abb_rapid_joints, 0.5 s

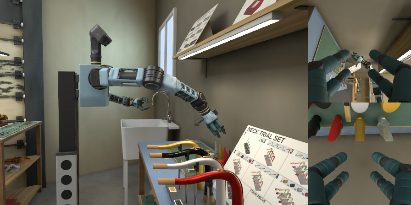R joints 93 37 -118 65 -104 41 140, 703 -301 176, 57 -8 -82, 13 99 0, 38, tips 19 -27 131, 19 27 131, -19 27 131, -19 -27 131. L joints -31 70 18 81 -9 64 -108, 470 437 275, 67 -74 -3, 1 -3 100, 30, tips 19 23 131, 19 -23 131, -19 -23 131, -19 23 131. Torso joints 826. Base. Camera 43 -1432 427, 25 97 -7, 97 -25 1
T_ROB_R: MoveAbsJ [93.3,36.7,-117.8,65.0,-104.2,40.6,139.7], vmax, fine, tool0;
T_ROB_R: g_MoveTo 38.2;
T_ROB_R: Set_thumb [18.7,-27.3,131.4];
T_ROB_R: Set_index [18.6,27.1,131.3];
T_ROB_R: Set_middle [-18.6,26.6,131.2];
T_ROB_R: Set_ring [-18.6,-27.0,131.3];
T_ROB_L: MoveAbsJ [-31.2,69.6,18.4,81.0,-9.2,64.0,-108.3], vmax, fine, tool0;
T_ROB_L: g_MoveTo 29.9;
T_ROB_L: Set_thumb [18.9,23.0,131.3];
T_ROB_L: Set_index [18.6,-23.0,131.3];
T_ROB_L: Set_middle [-18.6,-23.2,130.8];
T_ROB_L: Set_ring [-18.6,23.0,130.8];
Set_torso [826.0];
Set_base [0.0,0.0,0.0];

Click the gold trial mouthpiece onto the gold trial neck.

T_ROB_R: MoveAbsJ [87.0,32.8,-120.6,58.7,-105.7,33.7,142.4], vmax, fine, tool0;
T_ROB_R: Set_thumb [18.7,-27.0,131.4];
T_ROB_R: Set_index [18.6,27.3,131.3];
T_ROB_R: Set_middle [-18.6,26.8,131.1];
T_ROB_R: Set_ring [-18.6,-26.9,131.2];
T_ROB_L: MoveAbsJ [-31.0,69.5,18.2,80.9,-9.1,64.1,-108.4], vmax, fine, tool0;
T_ROB_L: g_MoveTo 30.0;
T_ROB_L: Set_thumb [18.9,22.6,131.1];
T_ROB_L: Set_index [18.6,-22.6,131.1];
T_ROB_L: Set_middle [-18.6,-23.4,130.8];
T_ROB_L: Set_ring [-18.6,22.5,130.8];
Set_base [-0.1,0.0,0.0];
